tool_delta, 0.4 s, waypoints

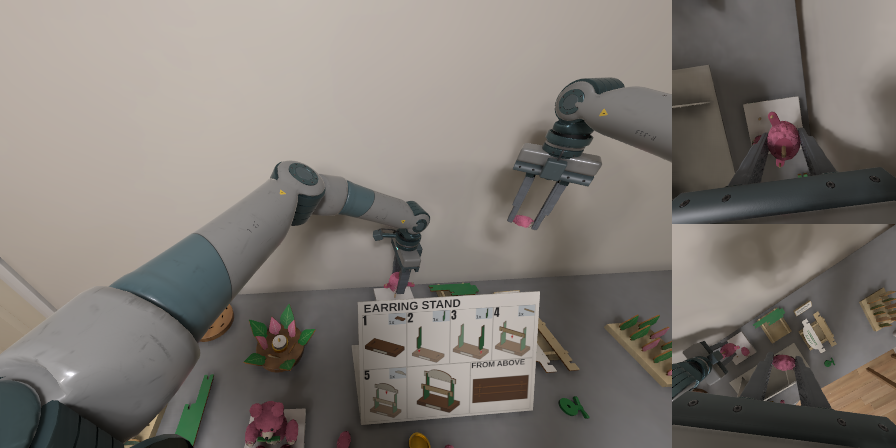R 444 358 494, 0 100 0, 80 0 -60, 38. L 199 651 554, 0 100 0, -7 0 100, 52. Base. Camera 743, 0 60 80, 100 0 0

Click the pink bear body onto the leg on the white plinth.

R500500500500501499490 L500500503500500500490 B500500500
